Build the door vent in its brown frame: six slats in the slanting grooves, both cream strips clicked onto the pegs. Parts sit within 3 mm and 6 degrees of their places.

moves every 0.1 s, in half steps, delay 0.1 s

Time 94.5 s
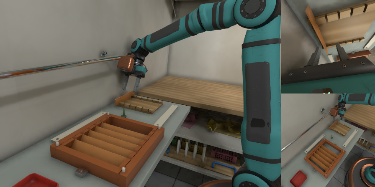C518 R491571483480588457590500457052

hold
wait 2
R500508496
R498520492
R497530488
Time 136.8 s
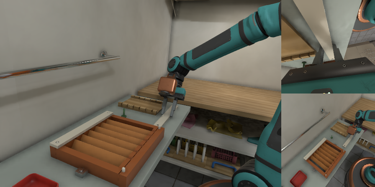C518 R536586445478586453590500457030

R477430438496500502500
R464426411495500503500
R457434392
R451450379
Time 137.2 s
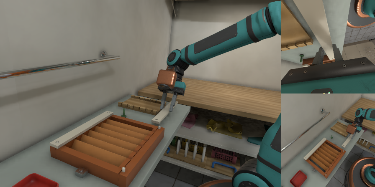C518 R533576438478585452590499457030

R449464369
R447478366
R446488364
R448496363498502501500
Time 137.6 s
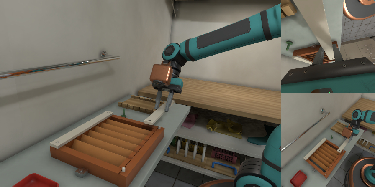C518 R524570418478585452590499457030

R448500363500502500500
R448504363
R448506365
R451508371500500500500
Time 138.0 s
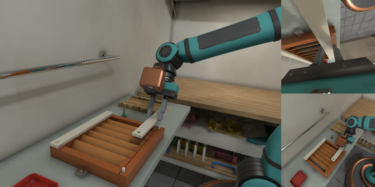C518 R516570397478585453590499456030

R455508380
R463508400500500500500
R471506423
R482502453
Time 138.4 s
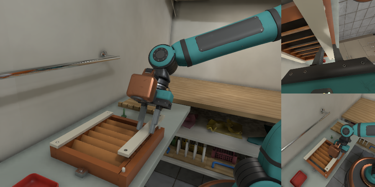C518 R508571378478586453590499456030

hold
R498498492
hold
hold
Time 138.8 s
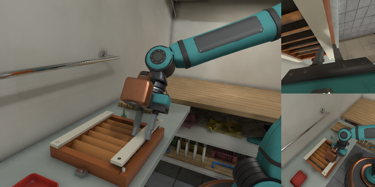C518 R506572372478585453590499456030

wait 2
R507500497
R511504495503498501500
R516506492
R517506494
R513506496
